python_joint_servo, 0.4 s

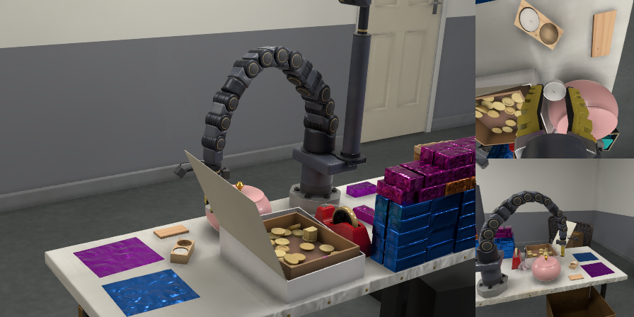R joints -18 16 7 21 -12 15 32, 444 93 129, 0 0 -100, -27 -96 0, 33. Camera 1398 1621 894, -53 -78 -33, -84 55 4
arm.servo_j([-0.317, 0.282, 0.119, 0.371, -0.210, 0.269, 0.557])
arm.gripper.move(0.033)

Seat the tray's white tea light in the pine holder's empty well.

arm.servo_j([-0.397, 0.397, 0.174, 0.231, -0.149, 0.335, 0.190])
arm.gripper.move(0.029)
